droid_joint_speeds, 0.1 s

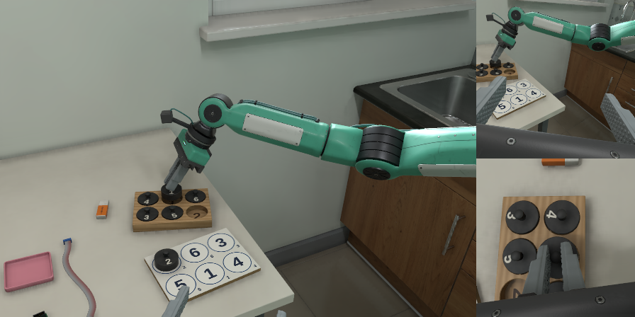R joints 63 22 -29 42 53 -72 148, 879 -331 871, 45 29 -85, 53 -85 -1, 13. L joints 39 31 -15 95 -66 78 -57, 611 153 1064, 1 -99 -13, -100 0 -6, 110. Torso joints 599. Camera 526 523 1521, 19 -83 -53, -97 -24 3

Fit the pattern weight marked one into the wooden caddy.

[-0.01, -0.01, 0.00, -0.02, -0.01, 0.02, -0.01, 1.00, 0.00, 0.00, 0.00, 0.00, 0.00, 0.00, 0.00, 0.00, 0.000]
